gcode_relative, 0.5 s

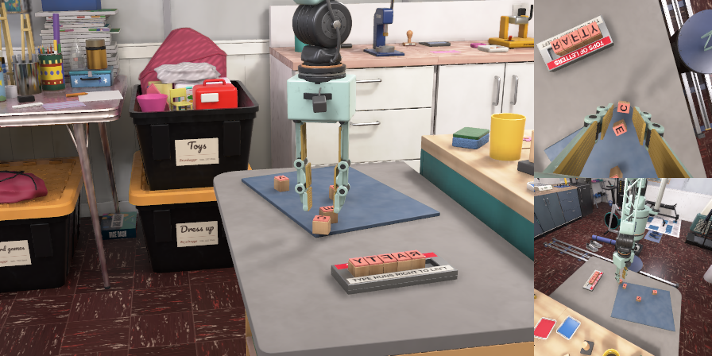R 755 189 790, 1 -1 -100, -91 41 -1, 48. Base. Camera 466 -1060 1225, 14 95 -29, 99 -15 -2

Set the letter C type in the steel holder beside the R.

G91 G1 X-0.9 Y1.4 Z-2.8 A0.1 B0.4 C0.6 S47.8
